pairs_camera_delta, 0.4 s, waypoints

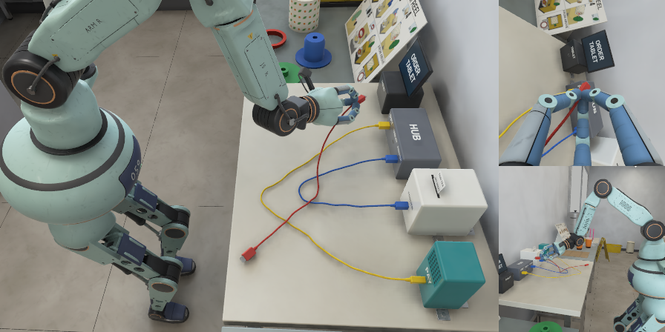R 248 -154 962, 77 -20 60, 63 15 -76, 1, tips 0 -8 147, 6 3 145, -8 7 147. Base. Camera 812, -5 -63 -78

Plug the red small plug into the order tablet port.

position x=+12 y=-48 z=+100 rotation rx=-2.5 ry=-1.7 rz=+4.8 grip=-1 thumb thumb_x=+0 thumb_y=+6 thumb_z=-3 index index_x=-5 index_y=-3 index_z=-3 middle middle_x=+7 middle_y=-6 middle_z=-4
